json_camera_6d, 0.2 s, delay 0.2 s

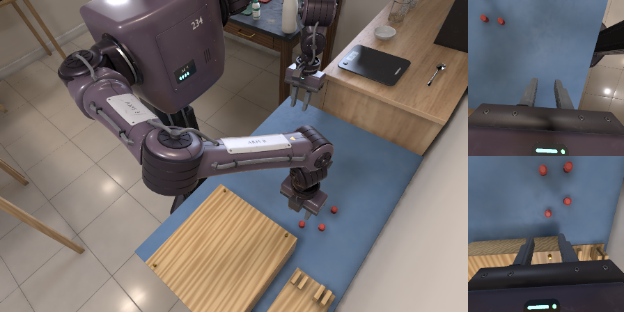R 187 154 807, 10 59 81, 76 48 -44, 42. L 213 -168 926, -2 72 69, -81 -42 41, 30. Base. Camera 901, -10 -59 -80
{"right": {"position": [0.187, 0.154, 0.807], "rotation": [0.641, -0.655, 0.401, 0.762, 0.478, -0.438], "gripper": 0.042}, "left": {"position": [0.213, -0.168, 0.926], "rotation": [-0.587, 0.555, -0.589, -0.809, -0.416, 0.414], "gripper": 0.030}, "base": [0.000, 0.000, 0.000]}

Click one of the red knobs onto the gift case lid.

{"right": {"position": [0.209, 0.177, 0.857], "rotation": [0.646, -0.653, 0.395, 0.756, 0.478, -0.447], "gripper": 0.042}, "left": {"position": [0.213, -0.168, 0.926], "rotation": [-0.587, 0.555, -0.589, -0.809, -0.417, 0.414], "gripper": 0.030}, "base": [0.000, 0.000, 0.000]}
